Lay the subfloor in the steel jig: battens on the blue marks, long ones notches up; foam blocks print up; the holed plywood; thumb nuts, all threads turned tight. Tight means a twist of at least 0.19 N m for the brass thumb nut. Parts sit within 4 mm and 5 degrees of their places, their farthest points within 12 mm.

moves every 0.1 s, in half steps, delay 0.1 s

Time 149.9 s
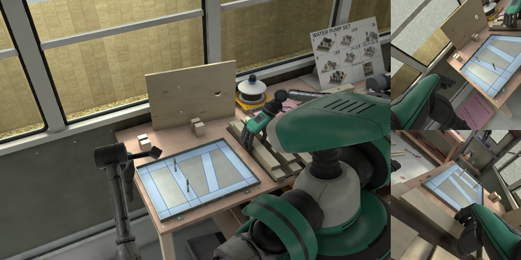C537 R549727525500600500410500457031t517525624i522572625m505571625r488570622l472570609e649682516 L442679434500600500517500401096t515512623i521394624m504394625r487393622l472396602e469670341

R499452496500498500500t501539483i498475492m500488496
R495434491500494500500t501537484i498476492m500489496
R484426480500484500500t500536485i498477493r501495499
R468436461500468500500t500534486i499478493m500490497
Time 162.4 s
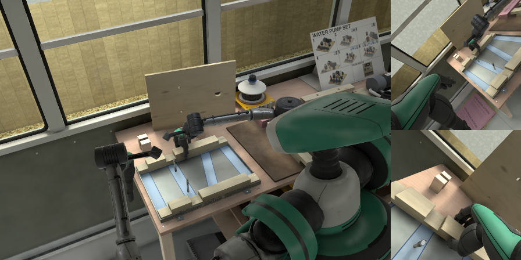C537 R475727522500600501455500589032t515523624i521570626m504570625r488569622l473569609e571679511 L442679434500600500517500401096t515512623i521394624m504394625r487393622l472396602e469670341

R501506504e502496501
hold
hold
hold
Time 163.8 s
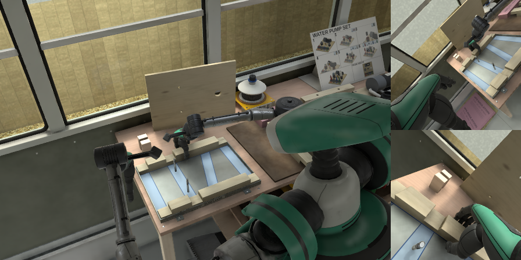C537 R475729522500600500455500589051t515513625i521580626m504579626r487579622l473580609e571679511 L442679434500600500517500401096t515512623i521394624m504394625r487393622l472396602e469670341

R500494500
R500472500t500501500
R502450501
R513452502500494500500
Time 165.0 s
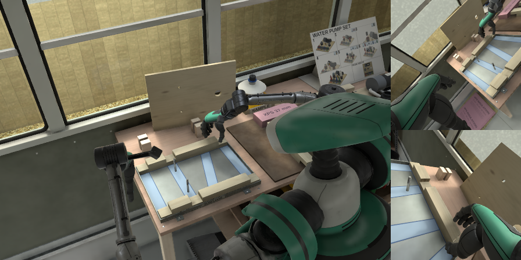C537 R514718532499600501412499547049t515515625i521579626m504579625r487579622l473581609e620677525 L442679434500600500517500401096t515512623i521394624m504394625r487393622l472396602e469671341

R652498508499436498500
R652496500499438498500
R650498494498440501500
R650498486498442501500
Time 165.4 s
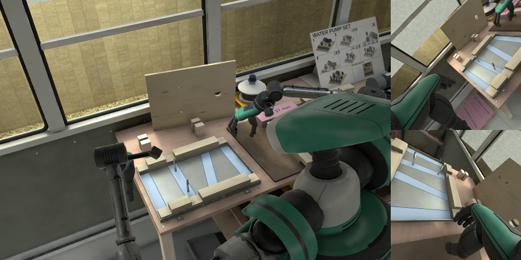C537 R544717532500600501400500506049t515515625i521579626m504579625r487579622l473581609e650677516 L442679434500600500517500401096t515512623i521394624m504394625r487393622l472396602e469671341

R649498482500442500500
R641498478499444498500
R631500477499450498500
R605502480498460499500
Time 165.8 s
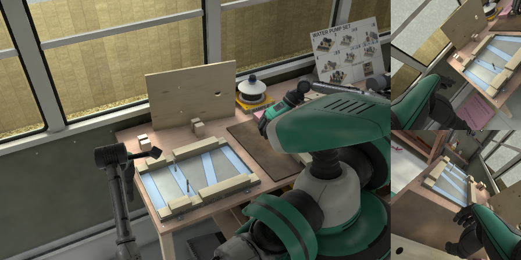C537 R572717528500600501405500469049t515515625i521579626m504579625r487579622l473581609e668674502 L442679434500600500517500401096t515512623i521394624m504394625r487393622l472396602e469671341

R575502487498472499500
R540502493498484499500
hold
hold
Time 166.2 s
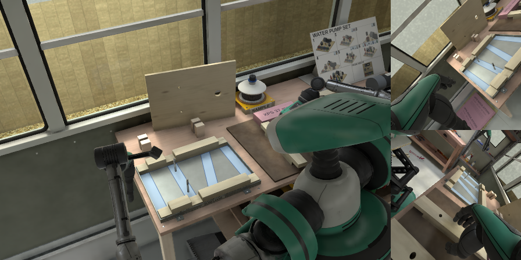C537 R582717526500600500410500457049t515515625i521579626m504579625r487579622l473581609e673673497 L442679434500600500517500401096t515512623i521394624m504394625r487393622l472396602e469671341

hold
hold
R496502499500502500500
R489506499500504500500
R479512498500506500500
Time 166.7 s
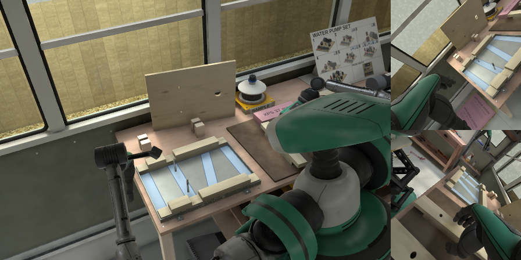C537 R581718526500600500409500457049t515515625i521579626m504579625r487579622l473581609e672673497 L442679434500600500517500401096t515512623i521394624m504394625r487393622l472396602e469671341

R472516498500506500500
R472522498500506500500
R479526500500506500500
R487530499
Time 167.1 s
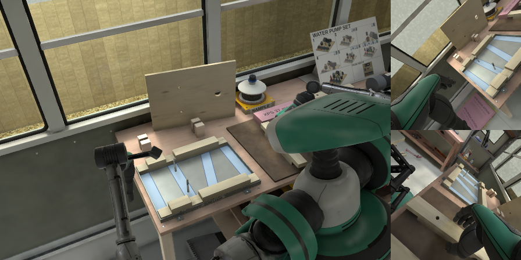C537 R576721526500600500408500461049t515515625i521579626m504579625r487579622l473581609e670674500 L442679434500600500517500401096t515512623i521394624m504394625r487393622l472396602e469671341

R496530499
R499522498
R500514500t500503500i500497500m500497500r500497500l500497500
R500506500t500508500i500491500m500492500r500491500l500492500
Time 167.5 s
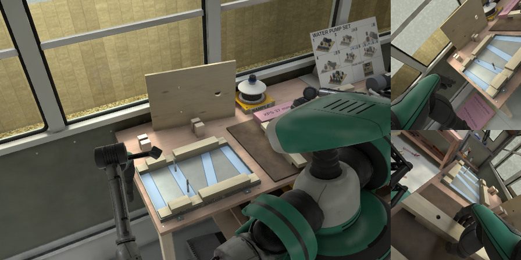C537 R575727526500600500407500462049t515515625i521579626m504578625r487579622l473581609e670674500 L442679434500600500517500401096t515512623i521394624m504394625r487393622l472396602e469671341

Rt500512500i500487500m500488500r500488500l500488500
Rt500511500i500492500m500489500r500493500l500490500
Rt500509498i500496498m500500499r500498499l500497500
Rt502527492i499489496m500498498r500497499
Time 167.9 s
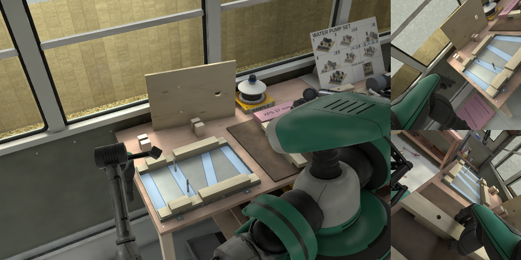C537 R575727525500600500407500462034t515520625i521570626m504569626r487569622l472569609e670674500 L442679434500600500517500401096t515512623i521394624m504394625r487393622l472396602e469671341

Rt504541482i499481493m500493496r500494498l500502500
R500488500t504541482i499478493m500490497
R498474499t504542481i500473492m501486496r501493498l500498500
R486456496t502540482i500472491l500496500
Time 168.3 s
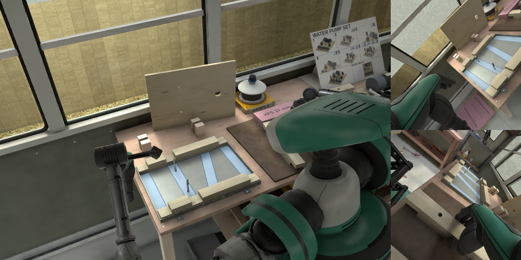C537 R575725526500600500407500462031t518526624i520572625m504571625r487570622l472570609e670674500 L442679434500600500517500401096t515512623i521394624m504394625r487393622l472396602e469671341

R470448490499498498500
R440452480t501540482i499473491
R413464473498496499500t500537484i499475492m500488496r500495499
R392474465497494497500t499535486i499477493m500489496l501498500e418508570
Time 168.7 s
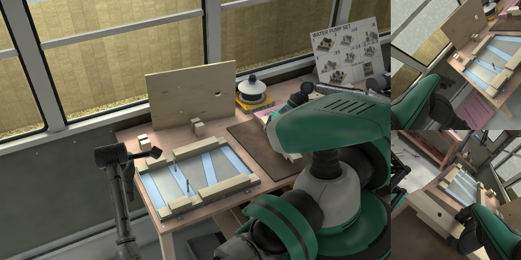C537 R567717523501600500408501462031t518525624i521571625m505570625r488569621l472568609e663675507 L442679434500600500517500401096t515512623i521394624m504394625r487393622l472396602e469670341

R381480462497494497500t499533487i499478493m500490496e400506571
R376486461499496496500t499532488i499479494m500490497
R383494461498496499500t498531488i500480494m500491497r501496499
R399500467498496501500t498531489
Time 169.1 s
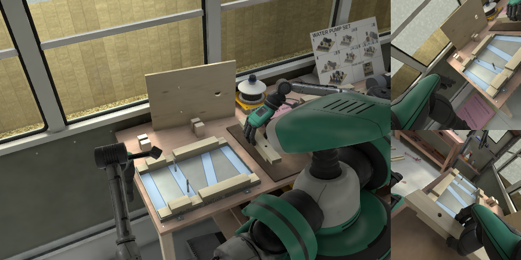C537 R543714516504600498409502458032t517524624i520571625m504570625r487569621l473567609e641677520 L442679434500600500517500401096t515512623i521394624m504394625r487393622l472396602e469671341

R422508475498496501500
R452512485
R477512492t498533488
R493508498
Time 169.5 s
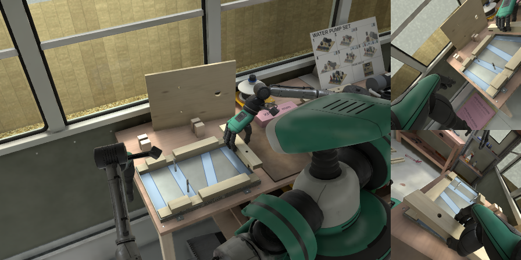C537 R529716511504600497410502456032t516523624i521571625m504570625r488569621l473568610e630678524 L442679434500600500517500401096t515512623i521394624m504394625r487393622l472396602e469671341

R499502498500500500500t499535487i499480494m501491497
hold
Rt499536486i499479494m501490497
hold
R501500502501498502500t499535487
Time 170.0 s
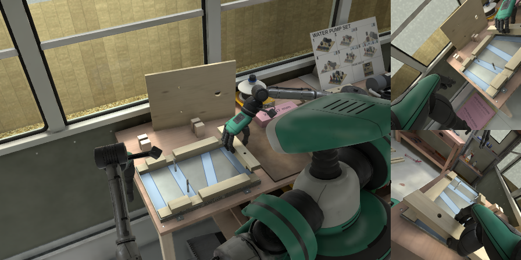C537 R529717511504600497410502456032t516523624i521570625m505570625r488569622l473568610e630678524 L442679434500600500517500401096t515512623i521394624m504394625r487393622l472396602e469671341

R501500504501494504500
R501508504501492504500
R501524502
R500534500t498533487i499481494m500491497
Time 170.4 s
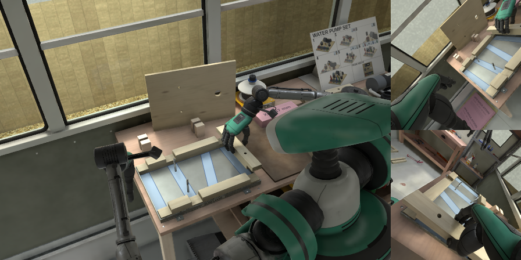C537 R529719512502600497412501452032t516523624i521570625m505570625r488569622l473568610e630679524 L442679434500600500517500401096t515512623i521394624m504394625r487393622l472396602e469671341

R500530500e502502499
R501520502
R499510504504500501500t499536486i500480494
R498506501505500503500t500537486i500479494m500490497
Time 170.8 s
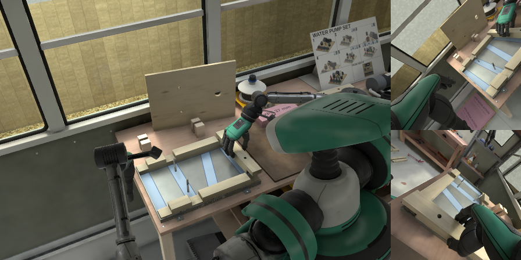C537 R529724512502600498412501452032t515523624i521570625m504570625r488569622l473568610e630680523 L442679434500600500517500401096t515512623i521394624m504394625r487393622l472396602e469671341

R496506495505500503500t500537485r500495499
R494506493505500503500
hold
R497500497
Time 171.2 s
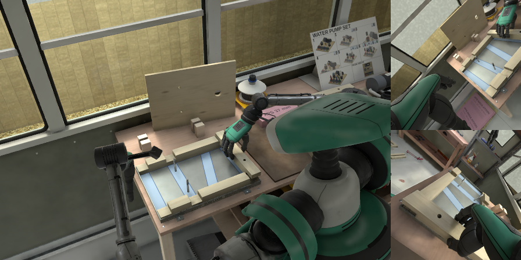C537 R528725511501600501412501453032t515523624i521570625m504569625r487569622l473568610e630680523 L442679434500600500517500401096t515512623i521394624m504394625r487393622l472396602e469671341

Rt500536486i499480494
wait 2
R498506499t499535487i500481495m501492497
R498512499498500501500
R496520499
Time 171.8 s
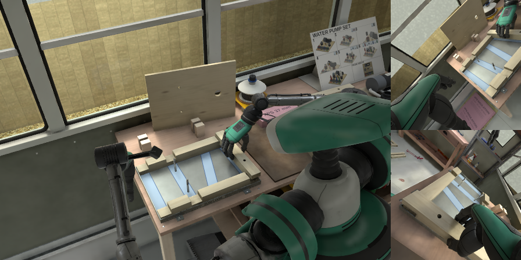C537 R528725511500600501412501453032t515522624i521569625m504569625r487569622l473568610e630681523 L443679434500600500517500401096t515512623i521394624m504394625r487393622l472396602e469671341

R498528499498500501500
R498534499499500502500t503535487l500498499
R498536499t504537486i499481494m500492497
Rt504539485i499480493m500491497
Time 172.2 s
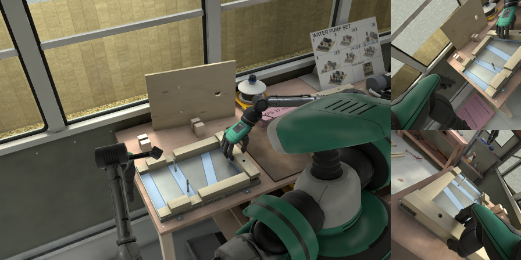C537 R527727511499600501412499453032t515521624i521569625m505569624r487568622l472569609e630681523 L443679433500600500517500401096t515512623i521394624m504394625r487393622l472396602e469671341

R500530500496500499500t504541484r501495499
Rt505543483i500479493m500491497
Rt505544482i500478493m500490497r500494499
Rt505545481i500477492
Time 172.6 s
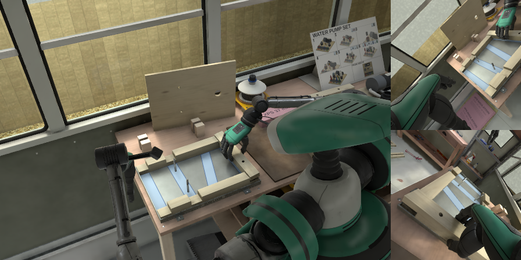C537 R527727511499600501412499453032t515521624i521569625m504569624r488568622l472569609e630682523 L443679433500600500517500401096t515512623i521394624m504394625r487393622l472396602e469671341

L504508505498502499500t500495501i500505501m500506500r500506500l500504502
L517522510495504497500t500489501i500511501m500511500r500511500l500508504
L535546515490506495500t500492502i500505501m500504500r500506500l500504502
Rt505543482i499478493l500497500 L556568521487506491500t500478503i500511502m500506501r500506500l500505502
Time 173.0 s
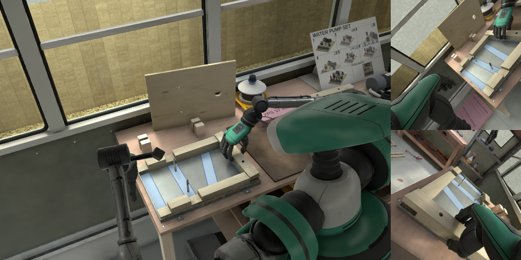C537 R527727511499600501412499453032t515522624i521569625m504569624r487568622l472569609e630682523 L448685435502600495514495401086t515503625i521402626m504401625r488402622l472402605e469671341

L572586525482508489500t500497500i500503500m500503500l500498499
Rt504542483i499479493m500491497 L581596529480510487500t500490501i500506501m500504500l500502501
L583598528478510488500t501478498i500511500m500507499e485502521
L581594527480510489500t500506499i500498499m500501500e485500527
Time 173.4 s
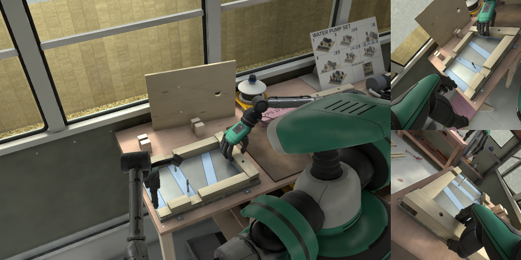C537 R527727511499600501412499453032t515522624i520569625m504569624r487568622l472569609e630682523 L463701439509598483508482402065t515489626i521410627m504406625r488405622l472403606e467673343

L567578524483508492500t500497499i500502500m500504500
L549560517488506493500t499518498i500492498m500497500l501501501
R500528500498502499500 L529540513493504496500i500496499m500498500
L512530507t500510499
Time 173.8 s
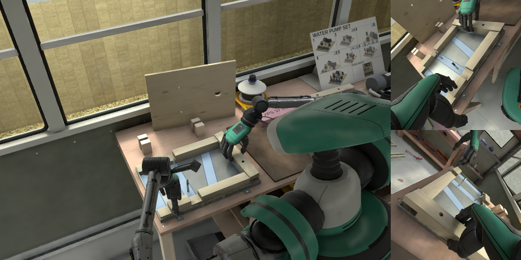C537 R527727511499600501412500453032t515522624i520569625m503569624r487568622l472569609e630682523 L474714441512596474502473404074t515497625i521408625m504407625r488405622l473404607e465673348

L501524504
L497520503
L498516501l499498499
L499518498
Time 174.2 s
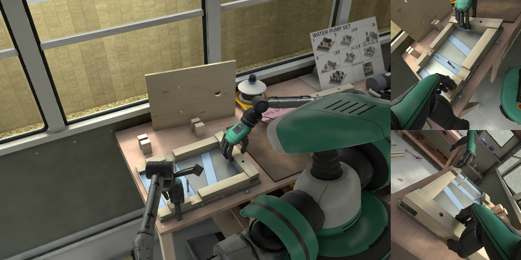C537 R527727511499600501412500453032t515522624i520569625m503569624r487568622l472569609e630682523 L475718442512596474502473404080t515501624i521406625m504406625r488405622l473406607e465674348

R501528502494500502500 L502520493
R503528503493502506500 L504526491
R503530503493502512500 L503528489495500497500
R503530503490502517500
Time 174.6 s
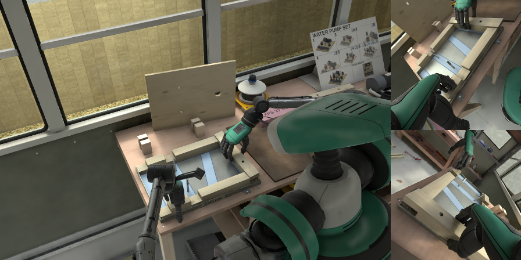C537 R527727511495600500412495453032t515522624i520569625m503569624r487569622l472570609e632682523 L475719441511597477503477403080t515501624i521406625m503405623r488405622l473407608e466674346

R504530505490500517500 Lm501501503
R504532505490502515500
R502532506493502510500 Lm501501504
Rt505543482i500476492m501489496r501492498l501496499
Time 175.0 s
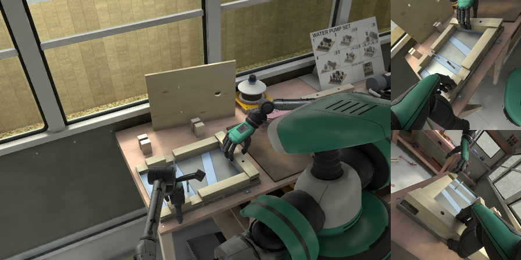C537 R528728511485599496413485453033t515522623i520571625m503570625r487570622l471572610e637684521 L475719441510597478503478403080t515501624i521406625m503405623r488405622l473407608e467674345

hold
R499530504496502501500t505544481i500475492m501488496 Lm501502504
hold
R499530504497502503500 L500526494
R501532504493500506500 Lm501501504
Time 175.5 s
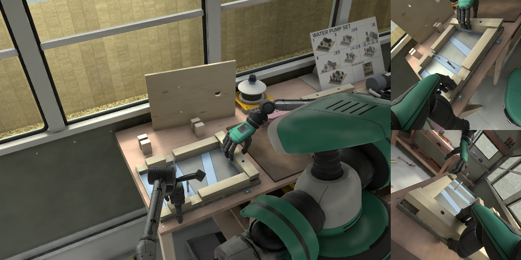C537 R528728511484599496413484453033t515523623i520571625m504571625r487570622l472573609e637684521 L475719441510597478503478402080t515501624i521406625m504405625r488405622l473407608e467674345

R504534505493500510500
R504534505491500513500l501496500
R504536505494500514500 L500530494
R504536505495500510500 L504544484m502501503
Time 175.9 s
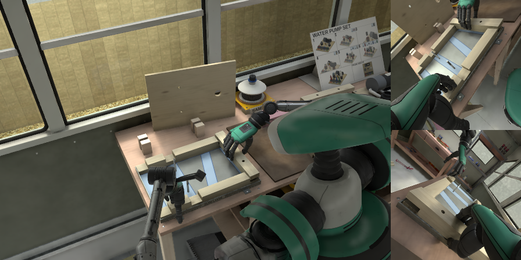C537 R528728511476597493416476452033t516524623i520572626m504572625r487571623l472574609e640685520 L475719441510597479503478402080t515501624i521406625m504406625r488405622l473407608e467674345

Ri500473491r501491497l501496500 L508560477
L508560477
R499536502496502499500 L507556479
Rr501493498 Lm502503506
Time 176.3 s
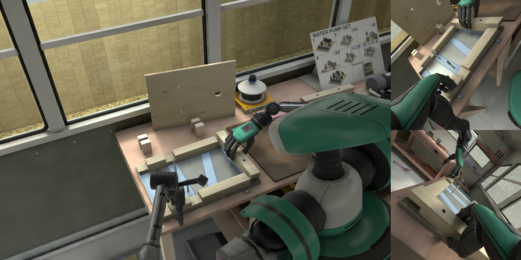C537 R529728512473596492416473453032t516526623i521573626m504572625r487571622l472573609e641685519 L475720440508598483504483402081t515501624i521405625m504404623r488405622l473407608e469675341

hold
L504552486
L503548489m502504507
L502540493
R498536501498500494500 L499532498m502504507
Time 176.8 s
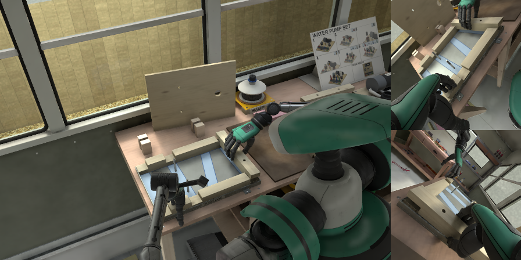C537 R529728512473596492416473453032t516526623i521573626m504572625r487572622l472574609e642686519 L475720440508598483504483402081t515501624i521406625m504405625r488405622l473407608e469675341

R501538502504496491500 L498526501m502504506
R501538502503496489500 L499534496
R502538501502498491500 L506552484
L508560477
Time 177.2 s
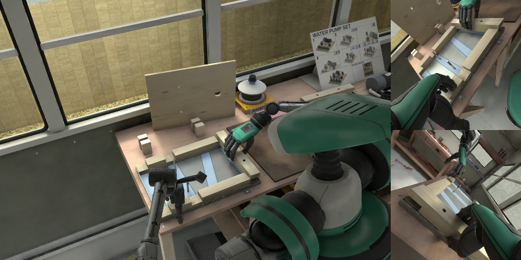C537 R529728512476597495416477451032t517527622i521574626m504573625r487572622l472574609e640685520 L475719441509598481503481402079t515501624i521406625m505408627r488405622l473407608e468675343

L508560477m501500503
Lm502501503
R493504504499500498500 L493504506499500498500
hold
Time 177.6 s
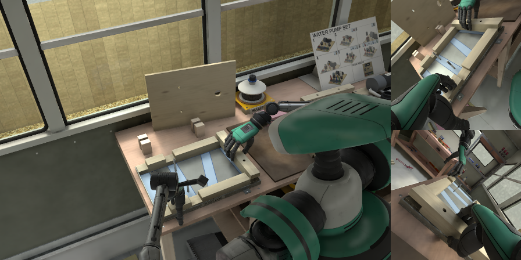C537 R529728512477597495416478451032t517527623i521574626m504573625r487572622l472574609e640685520 L475719440507599485504485401080t515501624i521406625m504406626r488405622l473407608e469675340

hold
L500506500m499499498
hold
Rt501528491i499482496m500491498r500496499l500499500 Lm499499497
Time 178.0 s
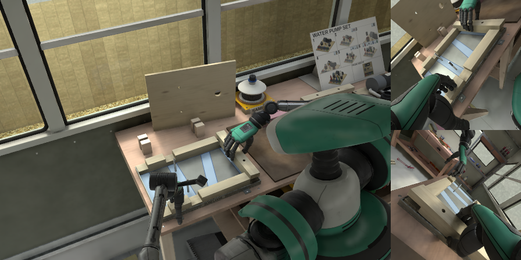C537 R528727512477597495416478450032t518526623i522573626m504572625r488571622l472572609e640685520 L475719441508599485504485401080t515501624i521406625m505405627r488405622l473407608e469675341

Rt500507499i500496500m500498500r500499500 L498506501496500499500
Rt500499500i500501500m500501500r500501500l500501500
Rt500499500i500502500m500502500r500502500l500502500
Rt500499500i500502500m500502500r500502500l500503500
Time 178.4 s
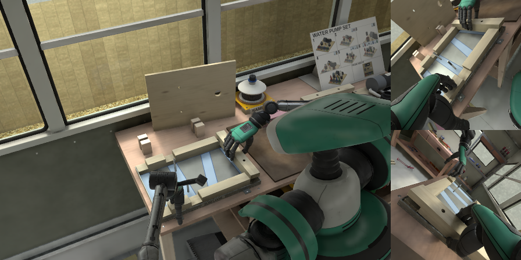C537 R528727512477597495416478450035t519523623i522575626m504573626r488572622l473573609e640685520 L475720441508598484504483401080t515501624i521406625m505405625r488405622l473407608e469675341

Rt499499500i500502500m500502500r500503500l500503500 Lm499500500
Rt499494500i500504500m500504500r500504500l500505500 Lm499500500
Rt497493501i499502500m500503500
Rt496493501i499500500m500501500
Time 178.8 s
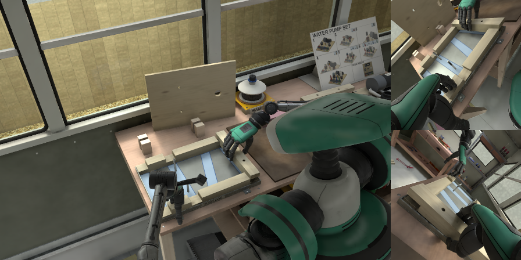C537 R528728512477597495416478451042t518520623i522578626m504577626r488576622l473577609e640685520 L475720441508598483503483401080t515501624i521406625m504405625r488405622l473407608e469675341

Rt498498501
R500494500t499501500i500498499 L500498500m499500501
R500470500 L499488498
R500454500 L499474498
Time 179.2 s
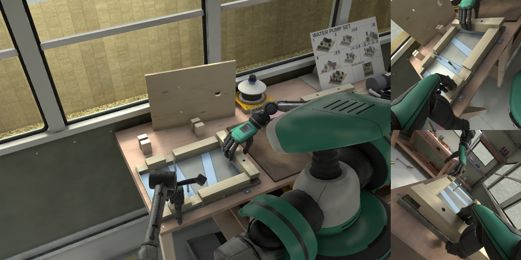C537 R528727512477597495416478451045t515516624i521576625m504577626r488577622l473579609e640685520 L475719441508598483503483402080t515501624i521406625m504405625r488405622l473407608e469675341

R500464500 L500468500
L502470499m501500500
L500482500
hold
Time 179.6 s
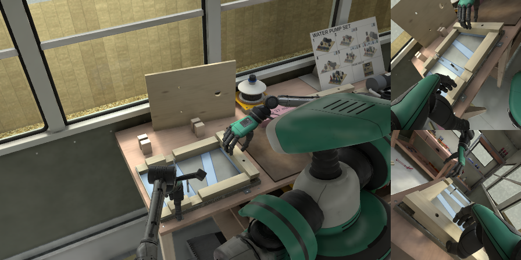C537 R528721513477597495416478451044t515517624i521576625m504577626r488577622l473579609e640684520 L475713441508598483504483402080t515501624i521406625m504405625r488405622l473407608e468674342

hold
L500502500
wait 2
R499498498500502494500
R498496494502506485500
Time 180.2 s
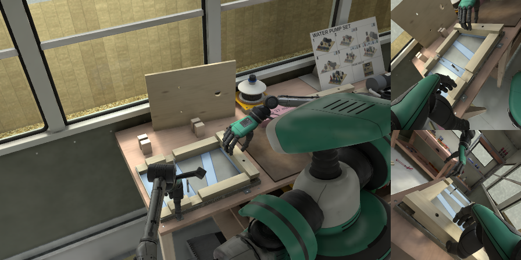C537 R528722512478597495415479451044t515517624i521576625m504577626r488577622l473579609e640683520 L474713441508598483504483402080t515501624i521406625m504405625r488405622l473407608e468674342

R498494492503508476500
R498496492504510472500
R496500495503510476500
R497508497503508482500
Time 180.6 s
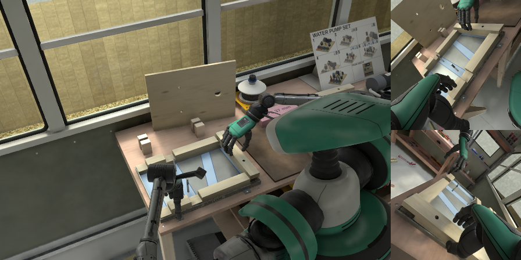C537 R528721512493600499411493456044t515517624i521576625m504577626r488577622l473579609e634681522 L474713441508598483504483402080t515501624i521406625m504405625r488405622l473407608e468674342

R499520496503504489500
R499524498
R501518498
hold
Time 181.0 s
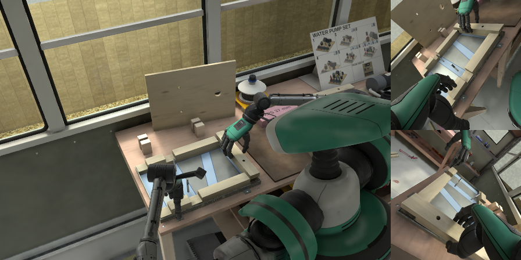C537 R528725511500600500409500458044t515517624i521576625m504577626r488577622l473579609e632682523 L474713441508598483504483402080t515501624i521406625m504405625r488405622l473407608e468674342

R500500500
Rt500502500i500498500m500497499r500497500l500498500
Rt500508500i500492500m500491499r500491500l500492500
Rt500505500i500494500m500494500r500494500l500494500
Rt501511498i500495499m500498499r500496500l500495500
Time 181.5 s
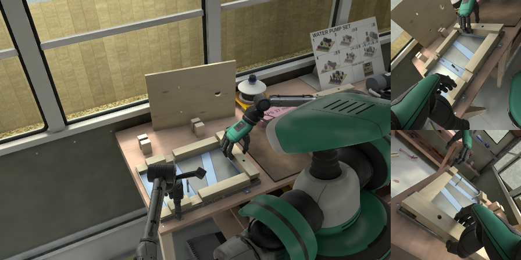C537 R528725511499600500409499458035t515521624i521572625m504571625r488571622l473573609e632682523 L474713441508598483504483402080t515501624i521406625m504405625r488405622l473407608e468674342

Rt502525492i499489497m500496498r500496499
Rt504540484i499481495m500491497r500493498
Rt504541483i499479494m500489497
R498498499500498500500t504542481i499476492m500487496r501492498l500498500
R498498499500496500500m501486496l500496500
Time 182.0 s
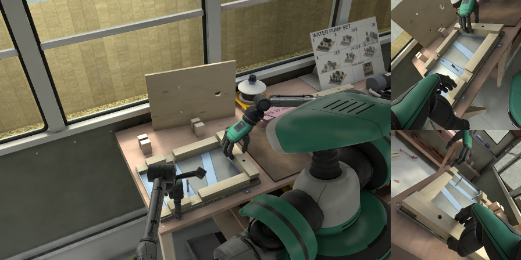C537 R528725511499600500409499458032t515524624i521571625m504571625r487571622l473572609e632682523 L474713441508598483504483402080t515501624i521406625m504405625r488405622l473407608e468674342

R497496497498496501500i500476492
R495496497498496501500m501487496
hold
hold
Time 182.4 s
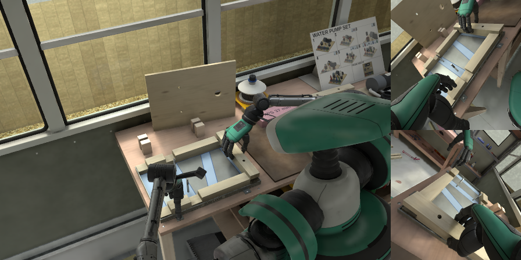C537 R528725511500600499411499455031t516524624i521570625m504570625r488569622l473569610e631682523 L475713441508598483504483402080t515501624i521406625m504405625r488405622l473407608e468674342

Rt503541482i499478493m500489496l500498500
Rt502540483
Rt502539484i499480494m500490497
Rt502537485r500495499 L501502502498500499500
Rt501536486i500481495 L504506507491500496500
Rm501491497 L507510510486500496500
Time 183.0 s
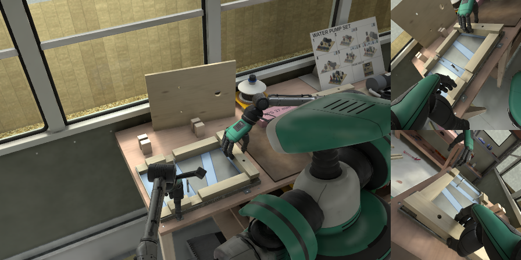C537 R528725511500600499411499455032t516523624i521570625m504570625r487569622l473569610e631682523 L475714441509598481503480402080t515501624i521406625m504405625r488405622l473407608e467674344

Rt501535487i500482495 L510512512486500494500
L507518508488500495500
Rt500534487 L503528503
R499494496 L499536498
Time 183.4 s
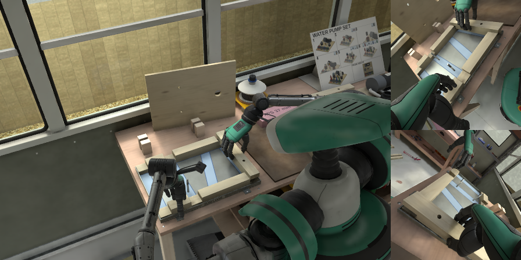C537 R528725511500600499411499455032t516523624i521570625m504570625r487569622l473568610e631682523 L476717443512595473503472404080t515501624i521406625m504405625r488405622l473407608e464674349

R499490496t500533488i499483495m500492497l500499500 L502536493
R499486498t500535486i499482494m500491497 L502534491
R498484501e504488501 L501532489i500499500m499496501
R499486502t500536486i499481494r501494498 Lm499495502r500499500
